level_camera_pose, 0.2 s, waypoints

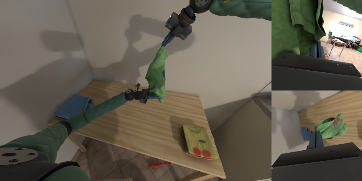R 154 145 549, -40 82 41, 86 50 -15, 2. L 151 466 467, 95 -18 -26, -27 0 -96, 2. Base. Camera 1555, 0 66 75, 100 0 0
R539536387460582541586550485002 L538616367595482474473500404002 B500500500

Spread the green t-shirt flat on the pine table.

R539536387460582540586550485000 L538616367595482474473500404000
